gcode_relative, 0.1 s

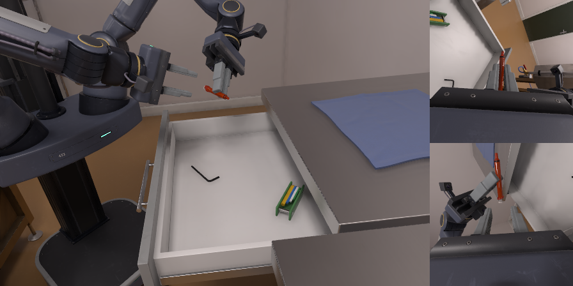R 489 138 279, 23 87 -44, -11 -42 -90, 35. L 555 172 266, 42 -74 -52, -16 -63 76, 9. Camera 973 -307 516, -58 62 -52, 76 65 -7

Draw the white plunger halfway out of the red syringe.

T1 G91 G1 X0.4 Y1.9 Z-0.9 A0.0 B0.0 C0.0 S31.9
T2 G91 G1 X0.0 Y0.0 Z0.0 A0.0 B0.0 C0.0 S0.4
